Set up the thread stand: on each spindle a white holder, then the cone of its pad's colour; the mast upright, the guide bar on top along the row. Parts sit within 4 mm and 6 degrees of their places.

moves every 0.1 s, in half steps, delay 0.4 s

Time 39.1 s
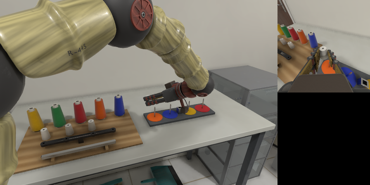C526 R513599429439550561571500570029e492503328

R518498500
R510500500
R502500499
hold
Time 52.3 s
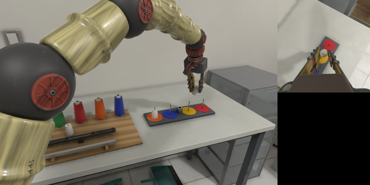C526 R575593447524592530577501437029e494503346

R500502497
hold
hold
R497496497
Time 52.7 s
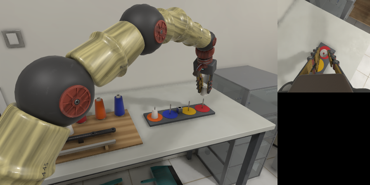C526 R585596450524592530576501435029e500512350

hold
hold
hold
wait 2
R495494497
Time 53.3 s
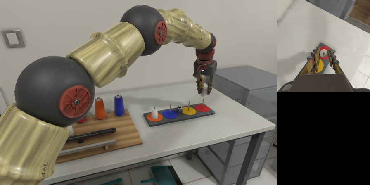C526 R585597450525592530576501435029e501512350

hold
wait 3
R502506496
R503516497
R503522497
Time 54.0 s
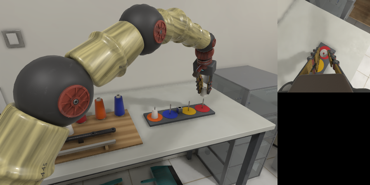C526 R584597450525592530576501435029e500512350

R500520497
R497524497
R497528497
R497540497499500498500
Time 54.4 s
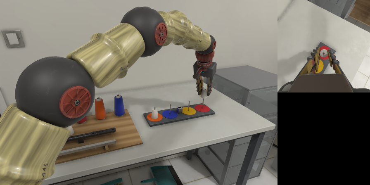C526 R585600450524592530576501435029e501513350

R497548497
R497542497
R500528497
R499516496
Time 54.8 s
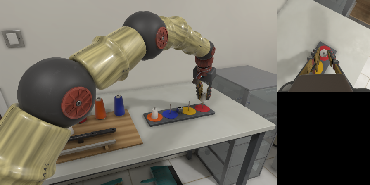C526 R585606450525592530576501435029e502515351

R499512496
hold
hold
hold
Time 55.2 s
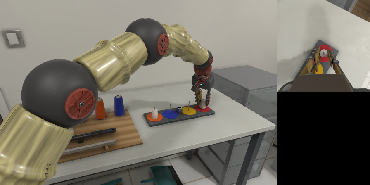C526 R585615450525592530576500435029e502519352

R497494497500500500527
hold
R499494498
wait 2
R497494497
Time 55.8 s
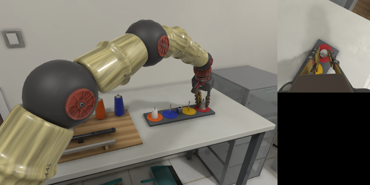C526 R585616450525592530576500435029e503520353

R496484495
R494470492
R486448486
R475430482
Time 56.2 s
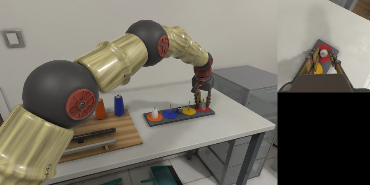C526 R585616450525592530576500435040e503520353

R454420475500498500500
R435424471500494500500
R419434468498490501500
R410450465498486501500
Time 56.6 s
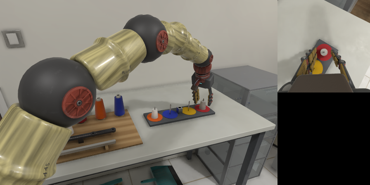C526 R584611449525592530576500435056e501515351

R404464465498484501500
R401472464500484503500
R398478467500482503500
R397484465498482501500
